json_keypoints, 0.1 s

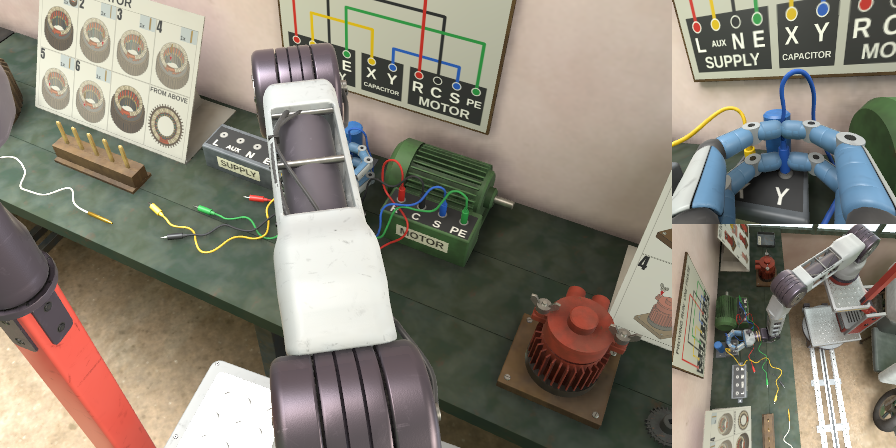R 858 257 81, 100 8 1, 8 -100 -1, 0, tips 19 -8 132, 18 4 131, -18 11 130, -18 -10 130. Base. Camera -11 -83 965, 59 26 -76, 37 -93 -2
{"arm": {"points": [738.2, 247.5, 80.0, 857.1, 266.8, 80.8, 858.6, 246.9, 80.6], "thumb": [18.5, -8.1, 132.1], "index": [18.4, 4.2, 131.2], "middle": [-18.4, 10.5, 129.8], "ring": [-18.4, -10.3, 130.0]}, "base": [0.0, 0.0, 0.000]}

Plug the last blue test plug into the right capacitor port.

{"arm": {"points": [738.1, 246.8, 70.7, 857.0, 265.9, 70.9, 858.5, 246.0, 70.7], "thumb": [18.5, 10.8, 116.1], "index": [18.4, -22.8, 108.2], "middle": [-18.4, -14.6, 110.9], "ring": [-18.4, 15.5, 111.1]}, "base": [0.0, 0.2, 0.000]}
